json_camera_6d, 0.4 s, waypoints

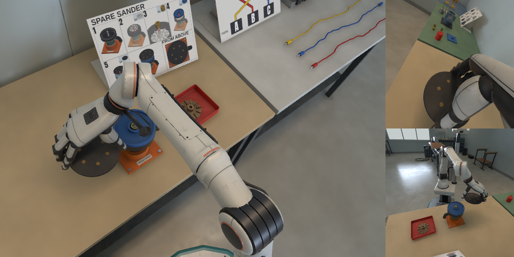R -284 74 944, -14 53 84, -91 27 -32, 136, tips 21 -16 175, 30 151 176, 5 149 178, -18 145 172, -40 144 148. Camera 1093, 15 -49 -86
{"arm": {"position": [-0.284, 0.074, 0.944], "rotation": [0.392, 0.804, -0.448, -0.910, 0.266, -0.320], "gripper": 0.136, "thumb": [0.021, -0.016, 0.175], "index": [0.030, 0.151, 0.176], "middle": [0.005, 0.149, 0.178], "ring": [-0.018, 0.145, 0.172], "little": [-0.040, 0.144, 0.148]}}

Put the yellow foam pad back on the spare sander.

{"arm": {"position": [-0.221, 0.011, 0.975], "rotation": [0.459, 0.777, -0.431, -0.880, 0.332, -0.339], "gripper": 0.130, "thumb": [0.021, -0.004, 0.179], "index": [0.030, 0.143, 0.179], "middle": [0.006, 0.146, 0.178], "ring": [-0.018, 0.143, 0.173], "little": [-0.040, 0.144, 0.148]}}
